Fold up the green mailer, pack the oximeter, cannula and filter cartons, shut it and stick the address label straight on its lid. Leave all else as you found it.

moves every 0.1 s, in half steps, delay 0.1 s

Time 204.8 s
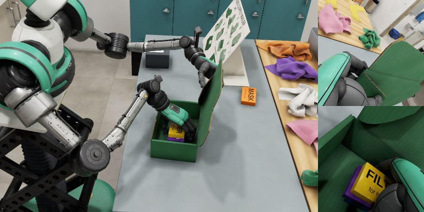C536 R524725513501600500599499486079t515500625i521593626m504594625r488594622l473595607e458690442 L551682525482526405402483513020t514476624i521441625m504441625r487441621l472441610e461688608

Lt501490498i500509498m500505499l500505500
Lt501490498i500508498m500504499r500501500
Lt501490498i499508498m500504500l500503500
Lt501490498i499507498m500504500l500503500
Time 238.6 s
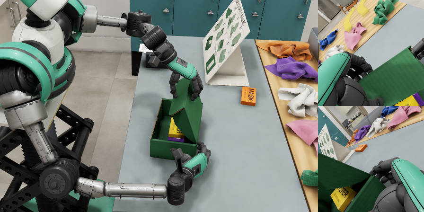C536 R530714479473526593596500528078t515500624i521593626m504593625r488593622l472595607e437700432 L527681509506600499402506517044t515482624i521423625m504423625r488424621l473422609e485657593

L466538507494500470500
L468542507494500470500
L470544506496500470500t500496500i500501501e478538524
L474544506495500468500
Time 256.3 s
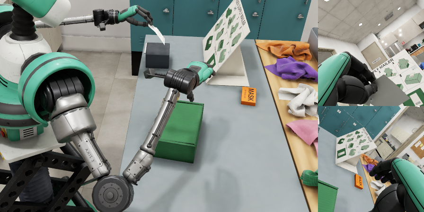C536 R536665497523589540535454581078t515500624i521593626m504593625r488593622l472595607e478684404 L494674630585553495447585503000t515455623i520446625m502447625r488454619l473449609e363668607

R493526480488496506500 L524490390500506500500
R493526480489494504500 L524490390
R493528477489494504500 L525490391500504500500
R493528477488496506500 L525490391500504500500t505464478i499525487m503514492
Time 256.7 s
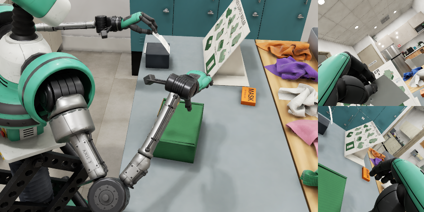C536 R534671492518592534534462586078t515500624i521593626m504593625r488593622l472595607e476684403 L500672607584553493447585505000t515455623i520446625m502447625r488454619l473449609e364670606

R494528478488496506500 L524488390498506499500
R494528478489496504500 L524490390
R493528477489496504500 L525490391500504500500
R491528478489496504500 L525490388
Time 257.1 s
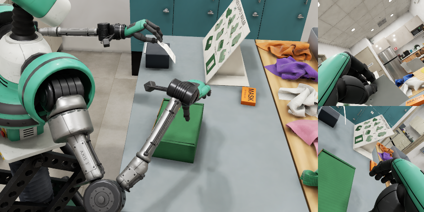C536 R532677487513595526532471590078t515500624i521593626m504593625r488593622l472595607e473685401 L505670584584553490447585506000t514455623i520445625m501447625r488454619l473449609e370673605

R493528480488494506500 L524490390502504501500e557516491
R494528478488494506500 L524494390500504500500e561518486
R494528478489496504500 L524498393500504500500
R491528478489496504500 L524506393500504500500
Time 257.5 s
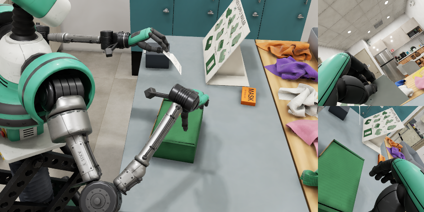C536 R531683482509598519530479593078t515500624i521593626m504593625r488593622l472595607e471685400 L511668560584553488447585507000t514455623i520445625m501447625r488454619l473449609e382677603

R491528478489496504500 L523514394500504500500
R491526478489496504500 L523524394500504500500t505465479i499526486m504515491
R493528477488496506500 L525528395500504500500e557544442
R494528478488496506500 L525534395e553542437
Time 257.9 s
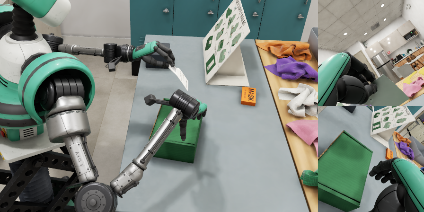C536 R529690477506599511527487595078t515500624i521593626m504593625r488593622l472595607e468685399 L516671537583553486447585509000t515455623i520445625m502447625r488454619l473449609e395686594

R493528480489494504500 L523534397500504500500e548540431
R493528480489494504500 L522534396e541538426
R493526480489496504500 L521532403500504500500e537532428
R495516486 L512520439e522518454
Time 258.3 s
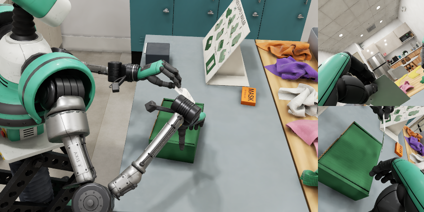C536 R527696472502600503524496597078t515500624i521593626m504593625r488593622l472595607e467684397 L521678515583553484448585510000t515455623i521446625m504447625r488454619l473449609e406694580

L504506478e508506483
Le498500499
R499500502
R499500502t500504500i500499500m500497500r500498500l500498501 L499502502501500498500
